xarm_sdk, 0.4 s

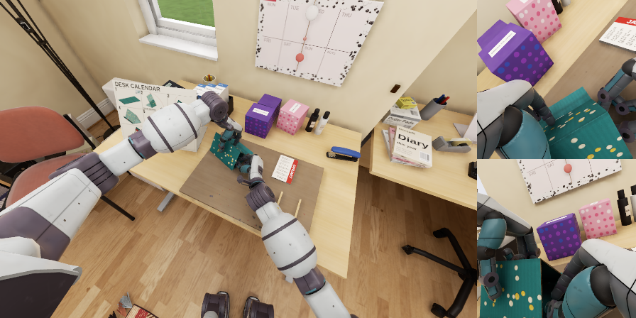R 646 68 30, 48 66 -58, 86 -48 17, 0, tips 25 47 152, 24 73 155, 9 54 93. L 709 133 64, -25 19 -95, -76 57 31, 50, tips 21 -11 153, 21 -106 155, 8 -55 93. Base. Head 8 55. Camera 175 10 720, 57 8 -81, 14 -99 0
right.set_servo_cartesian([645.8, 68.1, 29.7, 163.3, -52.7, 74.6])
right.set_gripper_position(0)
right.move_thumb(25.3, 47.4, 152.1)
right.move_index(24.1, 72.8, 154.7)
right.move_middle(8.7, 54.1, 93.0)
left.set_servo_cartesian([709.3, 133.0, 64.4, 161.8, 0.0, -126.8])
left.set_gripper_position(355)
left.move_thumb(21.4, -10.6, 153.1)
left.move_index(20.7, -106.5, 154.6)
left.move_middle(8.1, -54.7, 93.0)
base.move(0.0, 0.0, 0.0)
head.move(8.1, 54.6)

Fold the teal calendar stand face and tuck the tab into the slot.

right.set_servo_cartesian([645.2, 69.7, 22.3, 163.6, -52.2, 74.3])
right.set_gripper_position(58)
right.move_thumb(15.1, 34.9, 154.6)
right.move_index(23.9, 73.5, 154.8)
right.move_middle(8.7, 54.1, 93.2)
left.set_servo_cartesian([704.3, 137.2, 61.7, 161.6, -0.1, -126.8])
left.set_gripper_position(346)
left.move_thumb(21.5, -10.8, 153.1)
left.move_index(21.7, -105.1, 154.6)
left.move_middle(8.1, -54.8, 93.0)
base.move(0.0, 0.1, 0.0)
